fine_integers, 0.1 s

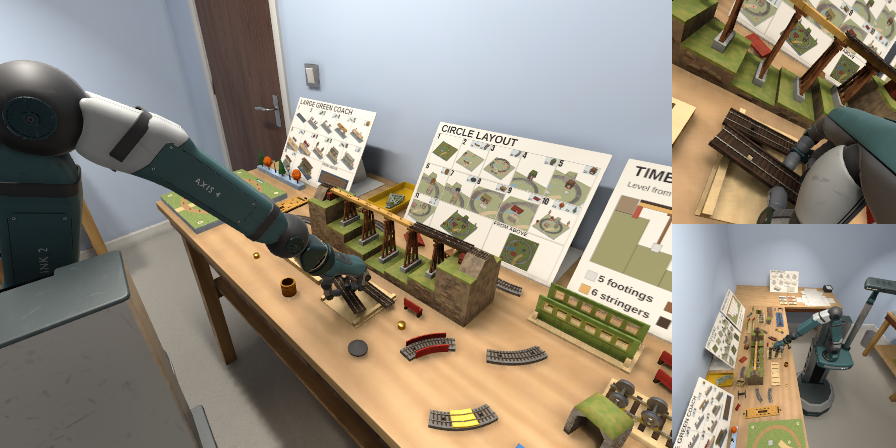R 49 -463 31, 10 -2 -99, -20 -98 0, 11, tips 18 29 106, 18 64 108, 7 44 65. Base. Camera -461 -151 562, 74 -44 -51, -54 -84 -7
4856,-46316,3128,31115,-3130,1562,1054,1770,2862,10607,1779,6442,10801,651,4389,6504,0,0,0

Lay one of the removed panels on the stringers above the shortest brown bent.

7404,-48161,5915,31193,-2375,1627,0,1730,3172,10483,1874,5853,10590,650,4388,6335,-2,0,0
